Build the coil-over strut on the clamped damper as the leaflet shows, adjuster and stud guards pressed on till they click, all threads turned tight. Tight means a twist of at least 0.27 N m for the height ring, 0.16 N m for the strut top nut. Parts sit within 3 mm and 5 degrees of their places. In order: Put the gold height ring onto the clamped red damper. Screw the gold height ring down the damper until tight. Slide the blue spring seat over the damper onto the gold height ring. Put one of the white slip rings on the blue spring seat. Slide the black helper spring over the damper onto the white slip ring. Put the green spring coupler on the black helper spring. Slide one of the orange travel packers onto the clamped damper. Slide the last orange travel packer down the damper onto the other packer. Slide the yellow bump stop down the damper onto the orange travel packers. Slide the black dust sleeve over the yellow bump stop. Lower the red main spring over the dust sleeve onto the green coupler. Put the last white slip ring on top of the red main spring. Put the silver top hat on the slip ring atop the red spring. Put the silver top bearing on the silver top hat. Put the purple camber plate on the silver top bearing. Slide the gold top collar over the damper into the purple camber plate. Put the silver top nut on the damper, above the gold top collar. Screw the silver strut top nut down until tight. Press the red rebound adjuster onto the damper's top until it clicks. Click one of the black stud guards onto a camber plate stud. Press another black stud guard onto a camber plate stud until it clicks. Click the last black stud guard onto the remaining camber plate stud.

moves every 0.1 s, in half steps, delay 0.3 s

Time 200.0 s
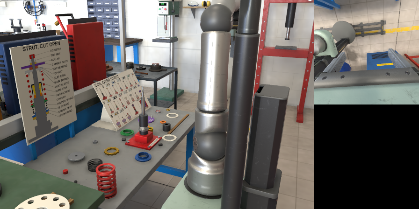C521 R577563556500600500545500589110e544517473

hold
B500498500
B500492500
B500485500
B501477501
B501470501
B500463501
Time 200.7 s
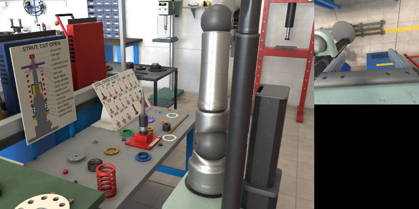C521 R578563559500600500545500589110e545517476

B501457500
B501451500
B501446501
B502441502
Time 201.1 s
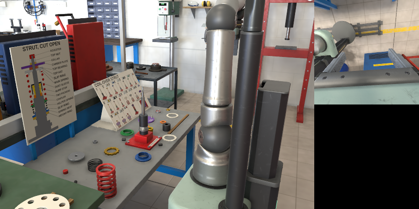C521 R584563571500600500545500589110e550517486

B501438501
B501435501
B501433501
B501431501
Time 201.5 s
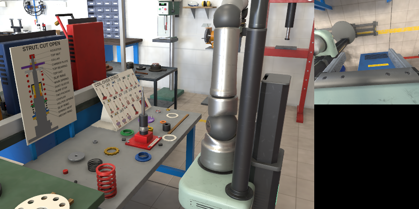C521 R595563597500600500545500589110e563517514

B501430501
B501431502
B501432502
B500434501
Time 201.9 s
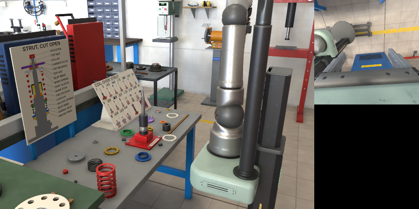C521 R607563621500600500545500590110e573517534

B501436501
B501440501
B500445501
B500449501
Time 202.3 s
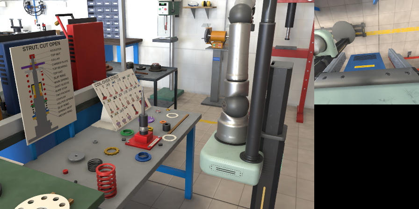C521 R620563649500600500544500590110e586517562

B501454501
B501461501
B500468500
B500474500
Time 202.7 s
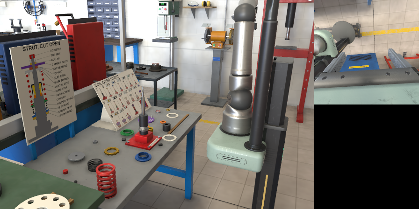C521 R631563673500600500544500590110e599517589

B500481500
B500489500
hold
hold
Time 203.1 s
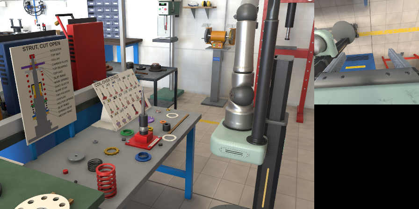C521 R635563683500600500544500590110e604517598

hold
hold
R496504499500502500500
R477518488500514500500
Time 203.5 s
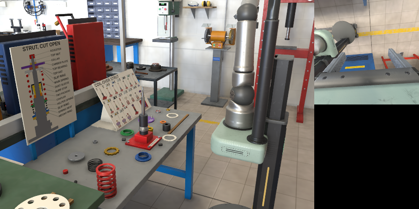C521 R636563685500600500544500590110e605517601

R455536477500526500500
R435548468502534501500
R424554462501540503500
R417552458501538503500
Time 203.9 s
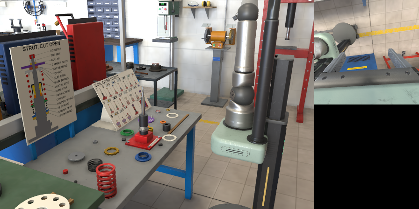C521 R633566683500600500550500586110e605517599

R413546457501534503488
R411540456501530503500
R409536456503528503500
R407532455503524503500
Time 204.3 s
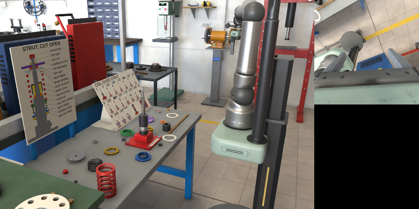C521 R615578674499600502573500569110e607516585

R406526452503520503500
R406518454503516503500
R404512454505512504500
R404508452505508504500
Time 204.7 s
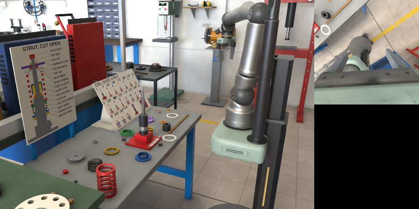C521 R595585664498600504585499553098e610517574

R402504451505506504500
R404502454504504506500
R404500454504502506500
R404498454507502504500
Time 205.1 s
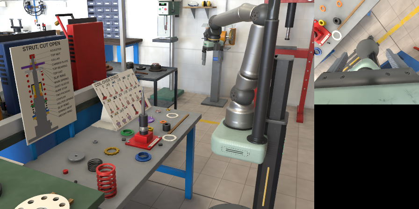C521 R571588652497600509590499544098e613518566

R402498453507502504500
R401500455507500504500
R403500456507500504500
R402500453507502504500
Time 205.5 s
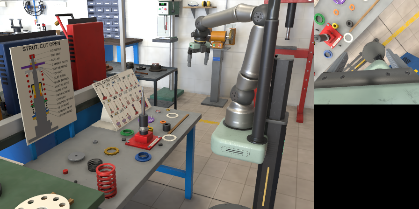C521 R552588643494599514590499543098e613518566

R402500453509504505500
R401500455509504505500
R403500456509504505500
R403500456511504506500
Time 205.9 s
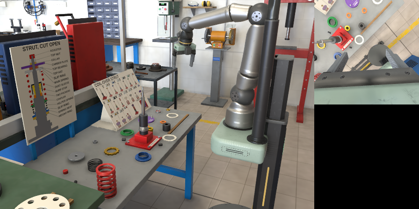C521 R527588631492597521591499541098e608517571

R404498454511504506500
R404500454511504506500
R403504456511506506500
R403512456511506506500
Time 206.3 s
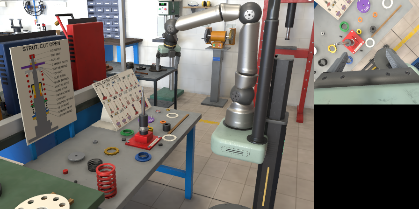C521 R508588622490596528592499538098e601516578

R405520456513506506500e413524560
R409532457513506506500
R414544461513506506500
R420556463513506506500
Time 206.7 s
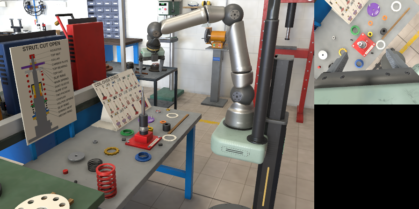C521 R484590610487592538594499533098e580520595

R427566466515506505500
R436576471515506505500
R443584475515506505500
R453590483515506505500
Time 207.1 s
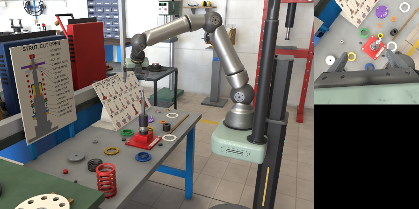C521 R468600602486588546596500529098e563526599

R459596484517506506500e425556484
R465598486517506506500
R466600489518504504500
R468598487518502504500
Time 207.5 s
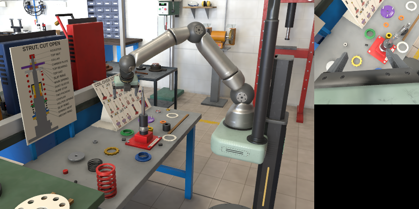C521 R455619597486581557597500524098e544538596

R466598487516500503500
R466598487e447576476
R467600485502500501500e452578484
R467598485e457580484
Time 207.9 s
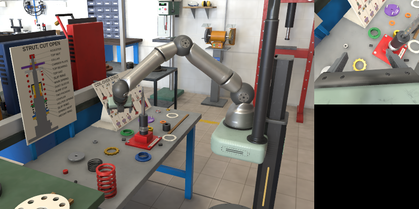C521 R447644593486571569598500521098e525557588

R468596483e463580479
R475582487e470570482
R480562489
R489532494
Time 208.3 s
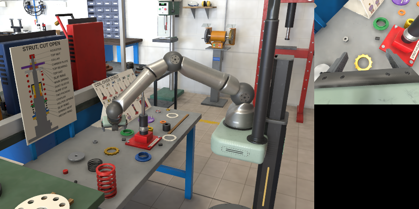C521 R440664590486571569598500520098e517570584

R496510499
hold
hold
R496526505
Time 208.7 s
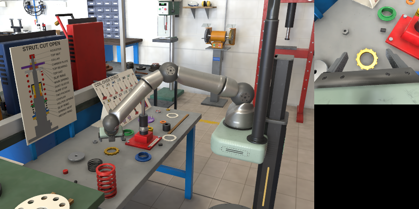C521 R437675588486571569598500520098e512583581

R494552511
R494562511
R498558508
R499548504
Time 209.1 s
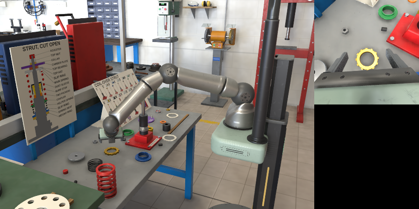C521 R436679589486571569598500521098e512584581

R499534502
R498518499
R500510500500500500460
R500504500500500500460
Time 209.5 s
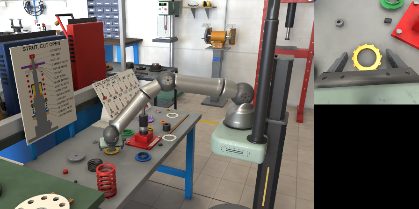C521 R435691591486571569598500521098e509595580

R500500500500498500460
R500500500500498500490e501500511
R500496500500500500490e501500511
R500476500500502500490e503484503
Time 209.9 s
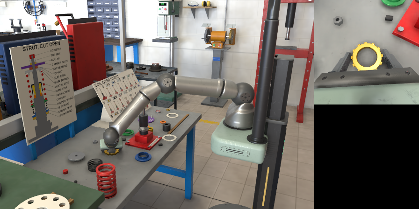C521 R435692591485571569598500521081e509595579

R500448500
R502424501500498500500
R501410503500492500500
R501410504500476500500
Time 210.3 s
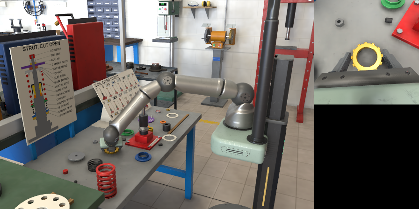C521 R435687590485571569598500521081e510592581

R500420506500458500500e539402536
R503428509500452500500e545404542
R507430511500452500500e552408540
R511432510500450500500
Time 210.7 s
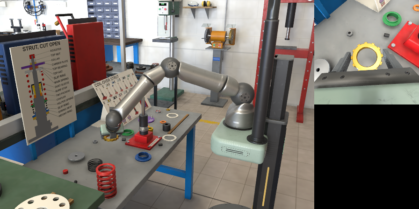C521 R435670591476571566594500534081e514577583

R515436513500450500500
R516438516500452500500
R518442516500452500500
R518444514498450499500
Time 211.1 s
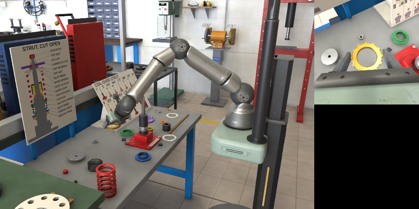C521 R437654593452570552574500568081e525557592

R519444513498450499500
R518446514500452500500
R519448513500452500500
R520450511500450500500
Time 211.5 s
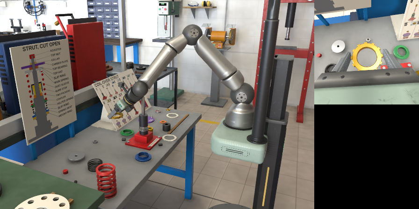C521 R442640597434571527538501592081e545538602

R520454511501452498500
R516458509500458500500e532470447
R511460506499464502500
R513464506500466500500
